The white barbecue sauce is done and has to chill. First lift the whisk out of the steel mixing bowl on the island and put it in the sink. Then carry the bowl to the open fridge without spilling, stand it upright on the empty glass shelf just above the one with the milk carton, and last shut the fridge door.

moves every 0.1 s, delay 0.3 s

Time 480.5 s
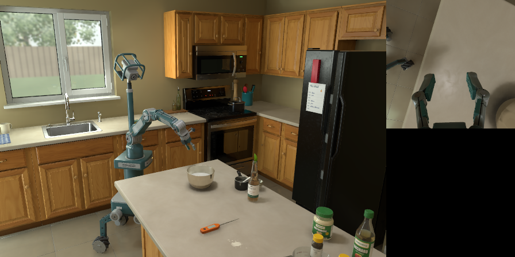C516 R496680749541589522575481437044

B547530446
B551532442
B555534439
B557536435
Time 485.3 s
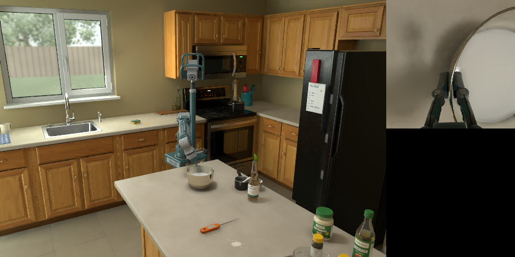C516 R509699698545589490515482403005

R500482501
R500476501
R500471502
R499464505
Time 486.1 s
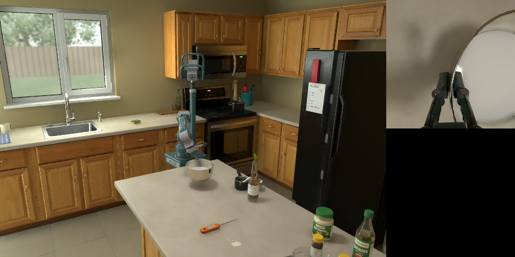C516 R509687699545589492514484402005

R491486535
R490488536
R490488535
R490488535
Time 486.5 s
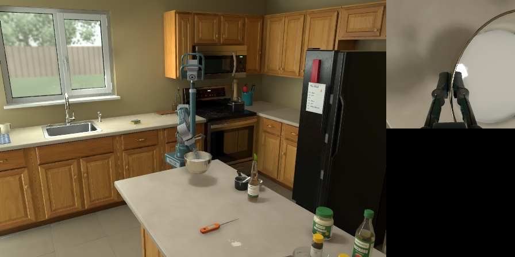C516 R505679713545589491514483402005

R491489533
R492490529
R494491523
R495492517
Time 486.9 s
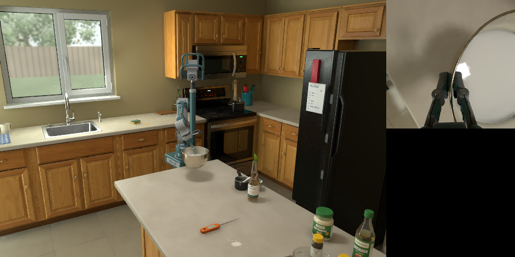C516 R501676728545589491514483402005

R497493511
hold
hold
R499495500496500500500
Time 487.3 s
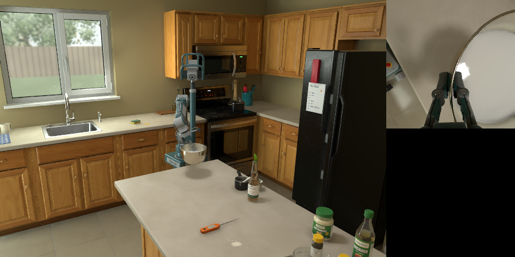C516 R499674735545589491514483402005

hold
R500495501496500500500
hold
R499496501496500499500
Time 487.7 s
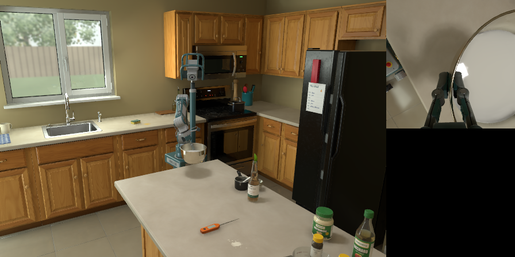C516 R499674736544589491514483403005

R499496501
hold
hold
hold
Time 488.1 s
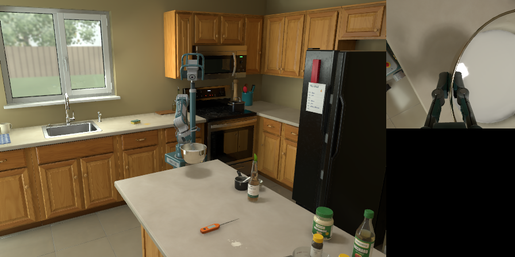C516 R499674736545589489514481403005

R499495501497500500500
hold
B500501501
B499506506
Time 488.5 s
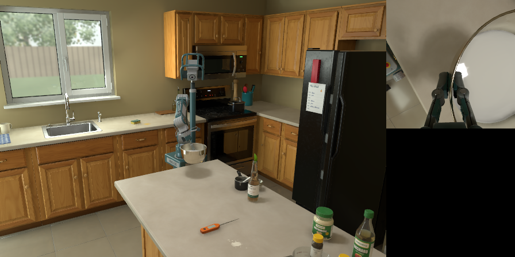C516 R499674736545589489514481403005

B498514514
B496524524
B494533533
B492540541
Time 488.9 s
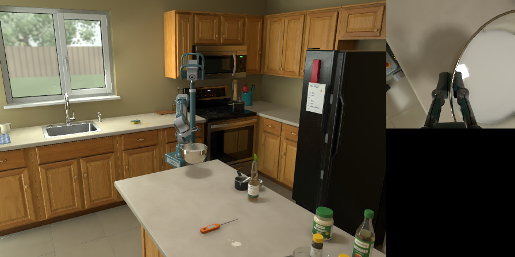C516 R503674737545589490516481403005

B491547548
B490552555
B488557560
B486561565
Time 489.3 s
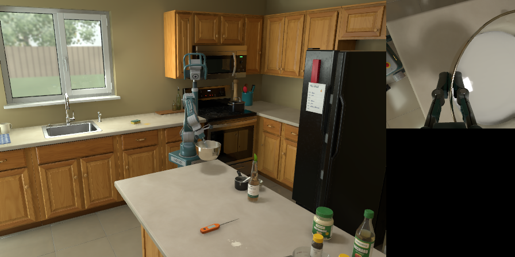C516 R526674752546589495526481405005

B486565567
B486567570
R499495501497500499500 B485567571
B485567571
